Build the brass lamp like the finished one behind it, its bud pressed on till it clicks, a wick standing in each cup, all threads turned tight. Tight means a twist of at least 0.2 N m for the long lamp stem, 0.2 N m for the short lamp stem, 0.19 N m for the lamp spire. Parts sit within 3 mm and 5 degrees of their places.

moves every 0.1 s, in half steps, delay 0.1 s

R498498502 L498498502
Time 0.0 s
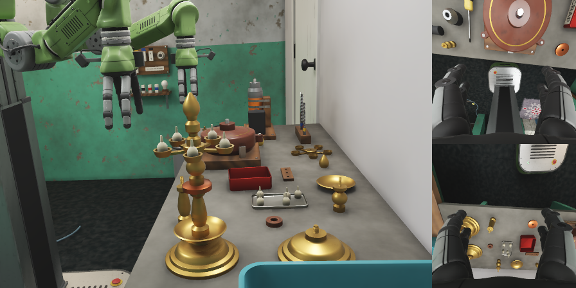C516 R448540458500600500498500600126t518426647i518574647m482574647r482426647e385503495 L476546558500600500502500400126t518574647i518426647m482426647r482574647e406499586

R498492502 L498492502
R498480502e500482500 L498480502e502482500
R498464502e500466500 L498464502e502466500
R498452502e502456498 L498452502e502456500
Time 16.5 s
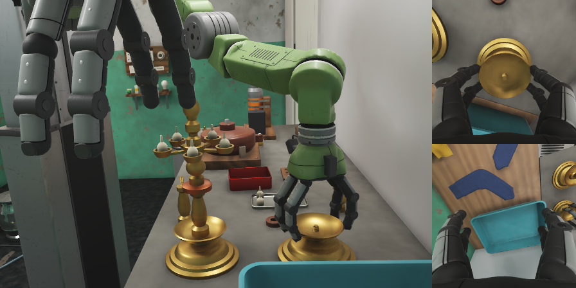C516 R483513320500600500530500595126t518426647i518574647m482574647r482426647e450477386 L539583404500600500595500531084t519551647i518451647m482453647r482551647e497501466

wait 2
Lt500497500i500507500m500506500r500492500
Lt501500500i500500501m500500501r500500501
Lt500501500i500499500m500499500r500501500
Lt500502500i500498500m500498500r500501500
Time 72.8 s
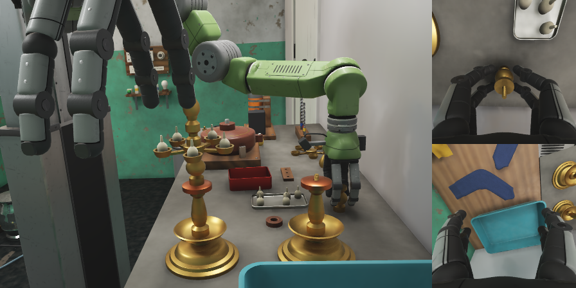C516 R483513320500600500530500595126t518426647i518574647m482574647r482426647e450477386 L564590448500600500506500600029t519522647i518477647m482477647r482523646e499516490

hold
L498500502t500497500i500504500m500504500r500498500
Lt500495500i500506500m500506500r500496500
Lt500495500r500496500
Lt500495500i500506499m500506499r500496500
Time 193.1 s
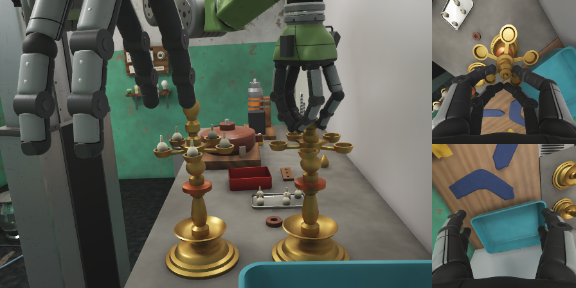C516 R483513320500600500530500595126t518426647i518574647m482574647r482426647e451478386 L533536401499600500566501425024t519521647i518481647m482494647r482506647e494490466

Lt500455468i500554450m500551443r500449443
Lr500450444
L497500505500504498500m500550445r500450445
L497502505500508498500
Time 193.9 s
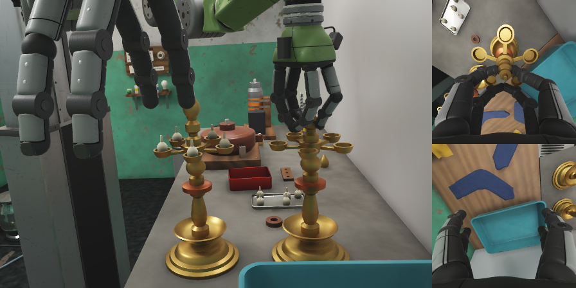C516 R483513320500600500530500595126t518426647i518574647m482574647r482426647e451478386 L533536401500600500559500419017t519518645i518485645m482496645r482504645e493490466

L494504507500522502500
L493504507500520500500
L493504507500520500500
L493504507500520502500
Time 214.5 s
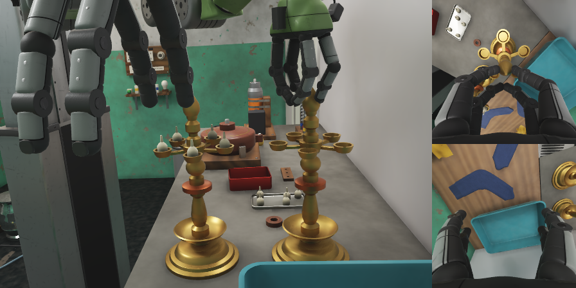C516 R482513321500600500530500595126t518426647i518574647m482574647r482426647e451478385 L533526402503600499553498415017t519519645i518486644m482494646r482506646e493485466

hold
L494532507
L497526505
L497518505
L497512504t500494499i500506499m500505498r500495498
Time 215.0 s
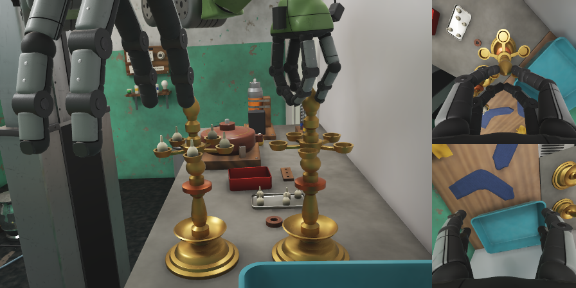C516 R483513321500600500530500595126t518426647i518574647m482574647r482426647e451478385 L533525402502600500553499415017t519519646i518486645m482494646r482506646e493485465

L498506502t500498499i500502499m500502499r500498499
L498502502t500501500i500501500m500501500r500499500
L498500502t500502500i500500499m500499500r500501500
Lt500503500m500499500r500501500
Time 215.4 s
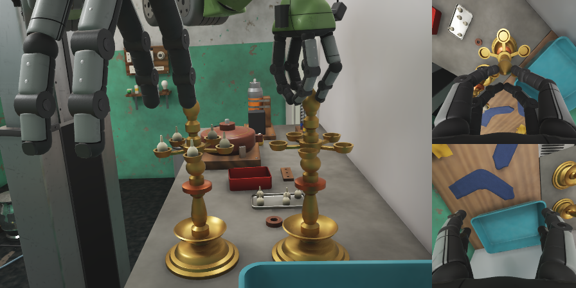C516 R483513320500600500530500595126t518426647i518574647m482574647r482426647e451478385 L533525402501600501553500415019t519519646i518484645m482493646r482507646e494483465

Lt500503500i500499500m500498500r500502500
Lt500506500i500495500m500494500r500506500
Lt500507500i500490501m500485500r500515500
Lt500505500i500488501m500485500r500516500
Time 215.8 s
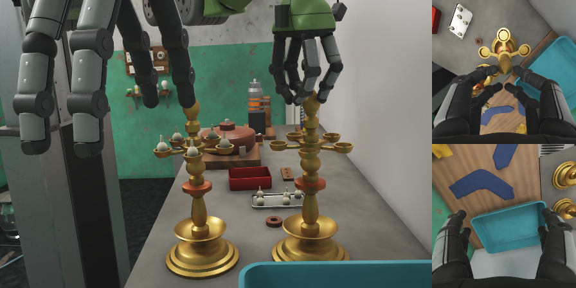C516 R483513320500600500530500595126t518426647i518574647m482574647r482426647e451478386 L533525401500600501553501415026t519524646i518481645m482490646r482510646e494483465

Lt500501500i500494501m500488500
L499500504i500498501m500492500r500508500
L499508504t500499501
L499516504
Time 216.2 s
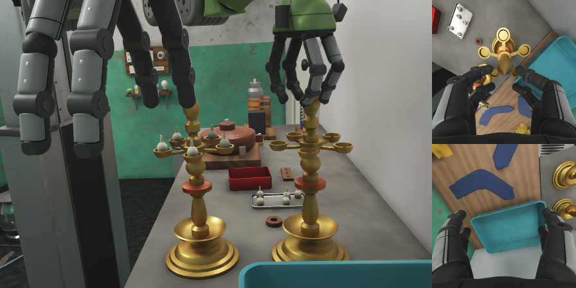C516 R483513320500600500530500595126t518426647i518574647m482574647r482426647e451478386 L533526401500600500553500415037t519527646i518473646m482475646r482525646e494483465

L499512504
hold
hold
Lt500497500i500502500m500502500r500498500
Lt500491500i500508500m500508500r500492500
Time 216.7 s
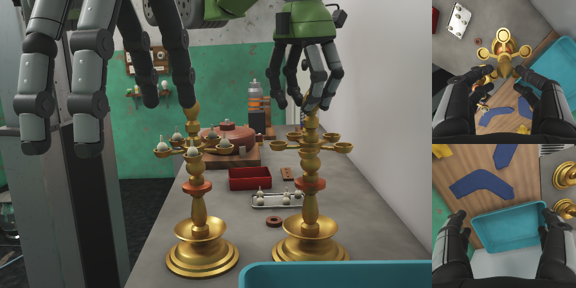C516 R483513320500600500530500595126t518426647i518574647m482574647r482426647e451478386 L533528402500600501553501415036t519526647i518474646m482474646r482526646e494485465

Lt500498500i500502500m500502500r500498500
Lt500495499i500507499m500507499r500493499
Lt500493497i500509497m500509497r500491497
Lt500491496i500512496m500511496r500488496
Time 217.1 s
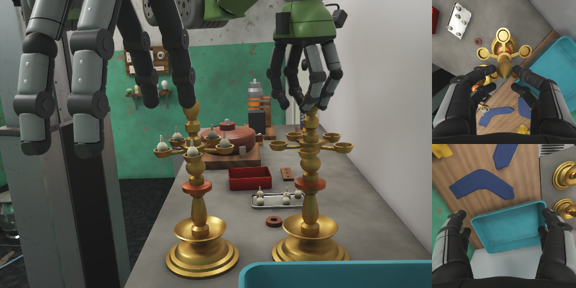C516 R483513320500600500530500595126t518426647i518574647m482574647r482426647e451478386 L533528402500600501553500415027t519522647i518479646m482479646r482521646e494485465

Lt500490497i500512496m500511497r500489497
L497496504t500490497
L497492504m500503499
Lm500501500r500499500
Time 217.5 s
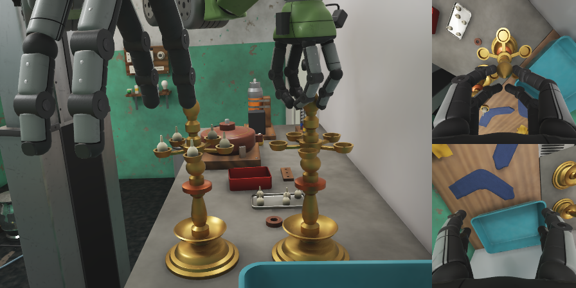C516 R483513320500600500530500595126t518426647i518574647m482574647r482426647e451478386 L533528402500600501553501415024t519520646i518481646m482491642r482509643e494485465

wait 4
Lt500495499i500506499
Lt500499500i500500501
Lt500501500i500499500m500499500r500501500
Lt500502499i500498499m500498500r500502500
Lt500502499i500498499m500497500r500503500
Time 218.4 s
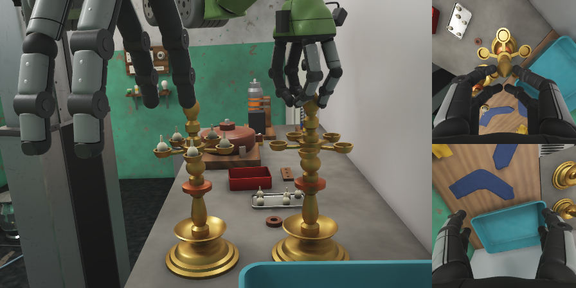C516 R483513320500600500530500595126t518426647i518574647m482574647r482426647e451478386 L533527402500600500553500415027t519522647i518479646m482490643r482509643e494485465

Lt500502499i500497499m500496500r500504500
Lt500506500i500493500m500488502r500513502
Lt500505501i500495501m500486503r500514503
Li500496501m500487503r500513503
Li500498501m500492502r500508502
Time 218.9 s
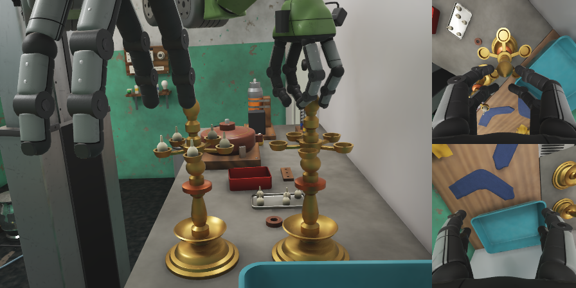C516 R483513320500600500530500595126t518426647i518574647m482574647r482426647e451478386 L533527402500600501553501415037t519527646i518474646m482481644r482519644e494485465

L498486502r500505501
L498462502m500498501r500503501
L498440510
L496432522500496500500
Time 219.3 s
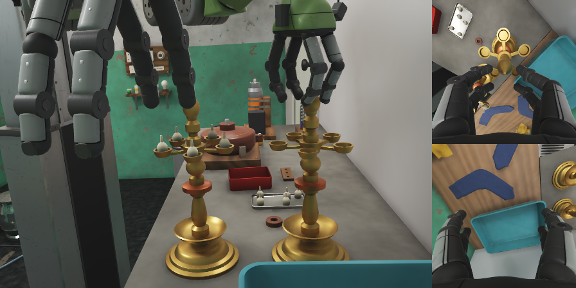C516 R483513320500600500530500595126t518426647i518574647m482574647r482426647e451478386 L533523401500600500553500415040t519528647i518472647m482473646r482527646e494482465

L492442539500492500500m500499500
L490464561500492500500
L485496575500492500500t500494500i500506500m500505500r500494500
L476528579502488500500t500488500i500511500m500511500r500489500
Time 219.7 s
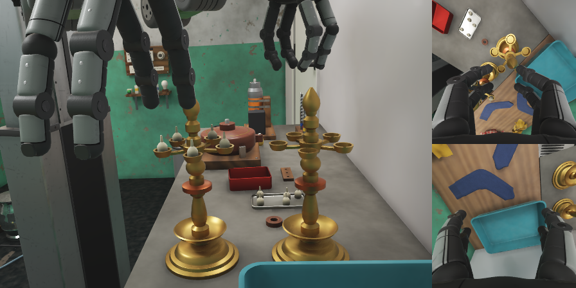C516 R483513320500600500530500595126t518426647i518574647m482574647r482426647e451478386 L532512409500600500557500418040t519528647i518472647m482472647r482528647e492476471

Re502504498 L470554576502486500500t500487500i500512500m500512500r500488500e462528566
L470572567502486502500t500498499i500503499m500503499r500497499
L474582560502486502500t500494498i500509498m500508498r500491498
L476586558502484500500t500498500i500503500m500503500r500497500
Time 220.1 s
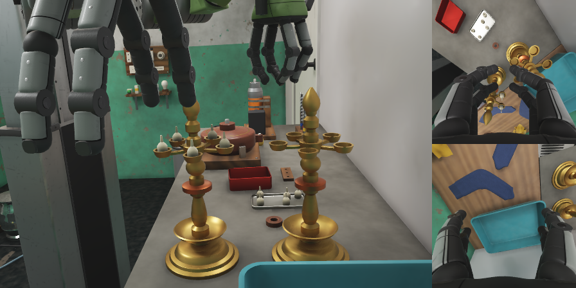C516 R483513321500600500530500595126t518426647i518574647m482574647r482426647e451478385 L526522425500600500564499423018t519516647i518483647m482482646r482518647e484483485

L480586557500484500500t500495499i500505499m500505499r500495499
L482586558500484500500t500494499i500507498m500507498r500493498
L485586556500484500500t499500500i500500501m500500501r500500501
L485586556500484500500t500498499i500504499m500503499r500496499
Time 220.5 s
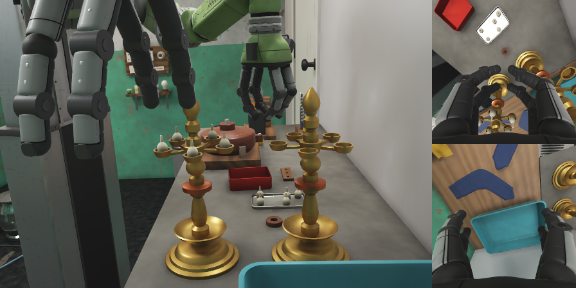C516 R483513320500600500530500595126t518426647i518574647m482574647r482426647e451478385 L522541437500600500573500432009t519513645i518488645m482487645r482513645e477497497

L485588552500486500500t500503502i500496502m500497502r500504502
L488590549500486500500t500502501
L491590543500486500500
L491588537500488500500
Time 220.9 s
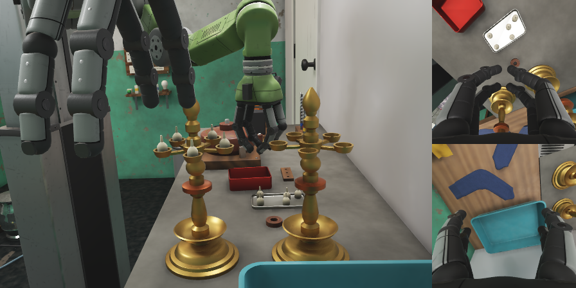C516 R483513321500600500530500595126t518426647i518574647m482574647r482426647e451478385 L520560448500600500580500440010t519513646i518487646m482487646r482513646e470507506

L492578529500490498500
L494566521500494498500
L495554513500496500500
L497540505500496500500
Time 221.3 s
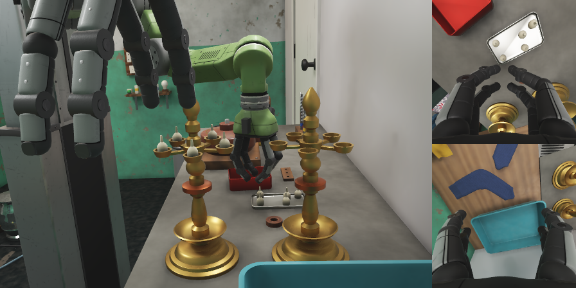C516 R483513320500600500530500595126t518426647i518574647m482574647r482426647e451478385 L518578454500600500585500447012t518514646i518486647m482486647r482514647e466513511

L500524502
L500514502
L500506502
hold
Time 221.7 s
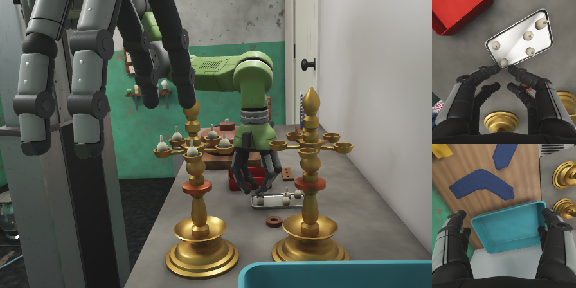C516 R483513320500600500530500595126t518426647i518574647m482574647r482426647e451478385 L518585454500600501585500448012t518514646i518486647m482486647r482514647e466514511

hold
hold
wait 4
L498510502498500500500
L498520502
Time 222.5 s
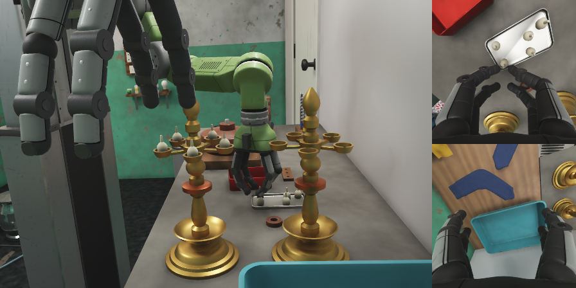C516 R483513320500600500530500595126t518426647i518574647m482574647r482426647e451478385 L518585454500600501585500448012t518514646i518486647m482486647r482514647e466514511

L500522502
L500518502
L498512502
hold
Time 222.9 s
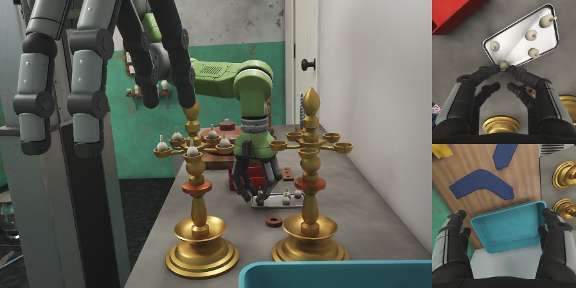C516 R483513320500600500530500595126t518426647i518574647m482574647r482426647e451478385 L518589454500600500585500448012t518514646i518486647m482486647r482514647e466515511

hold
L500498502t500497500i500503500m500503500r500497500
Lt500495500i500505500m500505500r500495500
Li500505500m500505500r500495500
Lt500495500i500506500m500505500r500495500
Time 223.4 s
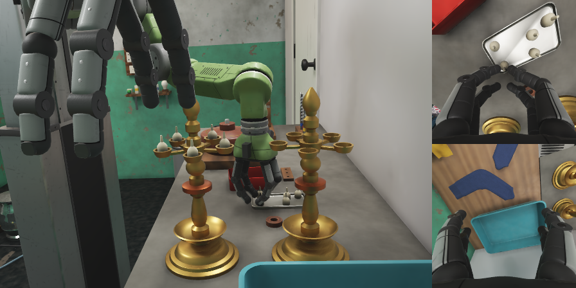C516 R483513320500600500530500595126t518426647i518574647m482574647r482426647e451478385 L518590454500600500585500448008t518512647i518488647m482488647r482513647e466516511

Lt500495500i500506500m500505500r500495500
Lt500497500i500503500m500505500r500494500
Lt500497498i500505497m500504498r500496498
Lt500496497i500508495m500505496r500494496
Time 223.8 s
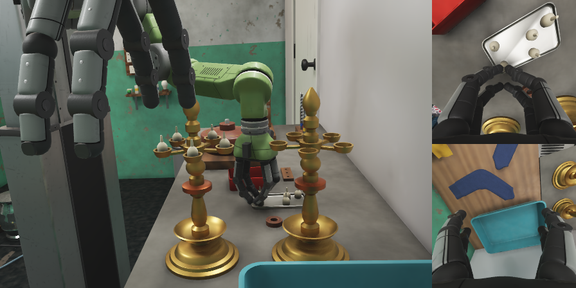C516 R483513320500600500530500595126t518426647i518574647m482574647r482426647e451478385 L518590454500600500585500448001t518508647i518491648m482493647r482507647e466516511

Li500508496
Lt500494498i500509497m500507497r500493497
Lm500507498
hold
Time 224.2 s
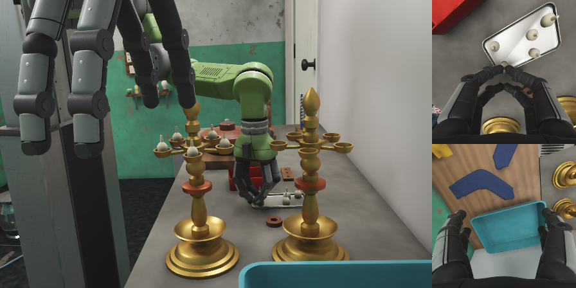C516 R483513320500600500530500595126t518426647i518574647m482574647r482426647e451478385 L518590454500600500585500448000t518508646i518492646m482494645r482506645e466516511

hold
L500484502
L500466502
L498444500
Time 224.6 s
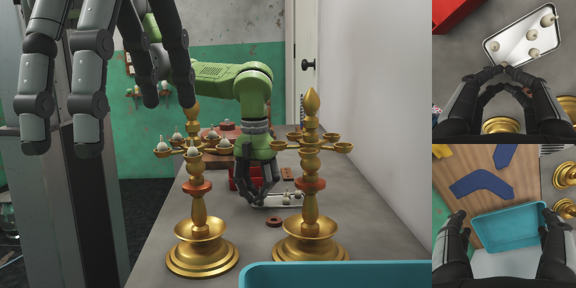C516 R483513320500600500530500595126t518426647i518574647m482574647r482426647e451478385 L518589454500600500585500448000t518508647i518492647m482494646r482506646e466515511

L498424500
L500406492
L500398482
L500398467
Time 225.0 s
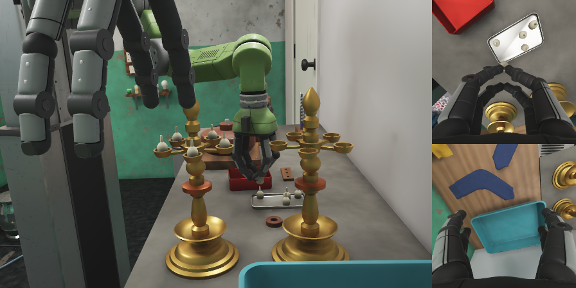C516 R483513321500600500530500595126t518426647i518574647m482574647r482426647e451478385 L518573453501600499585499448000t518508647i518492647m482494646r482506646e466512511

L501400453
L500408441
L500416431
L499422424500502500500
